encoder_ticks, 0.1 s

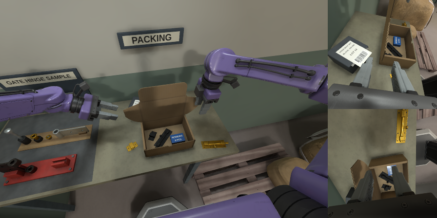R joints 132 58 55 113 -38 -98 -14, 457 -240 205, 1 6 -100, -100 -2 -1, 42. L joints 136 40 23 101 31 -56 87, 512 127 188, 1 -83 -56, -100 -1 0, 43. Torso joints 718. Base. Camera 126 -15 630, 63 -12 -77, -19 -98 0
3550,2710,2676,3339,1614,936,1892,42,3594,2498,2307,3199,2400,1410,3037,43,718,0,0,2048

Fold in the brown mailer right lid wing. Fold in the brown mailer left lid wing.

3564,2697,2685,3234,1689,882,1831,42,3593,2497,2307,3197,2400,1410,3037,43,718,0,0,2048
